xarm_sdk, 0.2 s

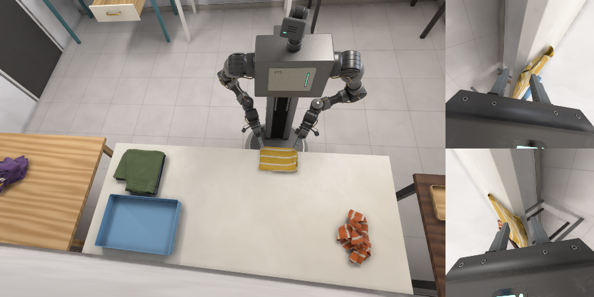R 277 -123 806, 81 36 -47, -50 1 -86, 44. L 278 83 806, 79 -39 -47, 50 -1 86, 43. Base. Camera 979 -124 2270, -41 -15 -90, -10 99 -12
right.set_servo_cartesian([276.6, -123.1, 805.8, -118.4, 11.0, -72.0])
right.set_gripper_position(341)
left.set_servo_cartesian([277.8, 82.8, 805.6, 118.4, 10.8, 69.3])
left.set_gripper_position(336)
base.move(0.0, 0.0, 0.0)

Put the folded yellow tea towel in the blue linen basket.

right.set_servo_cartesian([282.6, -121.1, 805.7, -118.4, 11.0, -72.0])
left.set_servo_cartesian([282.8, 81.8, 805.5, 118.5, 10.8, 69.3])
base.move(-0.1, 0.0, 0.0)
